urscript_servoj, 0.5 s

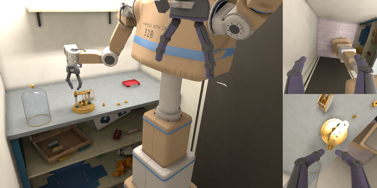R joints 7 20 35 79 60 -105 145, 226 -588 963, 0 1 -100, -45 89 1, 28, tips 0 -22 146, 0 22 147. L joints 149 38 -123 110 -84 44 -119, 332 307 1368, 0 0 -100, 0 -100 0, 126, tips 0 75 146, 0 -74 147. Torso joints 734. Base. Camera 706 600 1507, -59 -68 -43, -76 64 4
servoj([0.1230, 0.3578, 0.6108, 1.3835, 1.0536, -1.8274, 2.5331]) # right
rq_move(199) # right
set_thumb([0.000, -0.022, 0.146]) # right
set_index([0.000, 0.022, 0.147]) # right
servoj([2.6076, 0.6552, -2.1482, 1.9135, -1.4619, 0.7708, -2.0809]) # left
rq_move(0) # left
set_thumb([0.000, 0.075, 0.146]) # left
set_index([0.000, -0.074, 0.147]) # left
set_torso([0.734])
set_base([0.000, 0.000, 0.0000])

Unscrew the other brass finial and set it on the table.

servoj([0.1457, 0.3323, 0.6439, 1.3520, 1.0435, -1.7756, 2.5057]) # right
rq_move(198) # right
set_thumb([0.000, -0.023, 0.146]) # right
set_index([0.000, 0.023, 0.147]) # right
servoj([2.6066, 0.6542, -2.1490, 1.9115, -1.4619, 0.7709, -2.0822]) # left
set_base([0.000, 0.000, 0.0005])
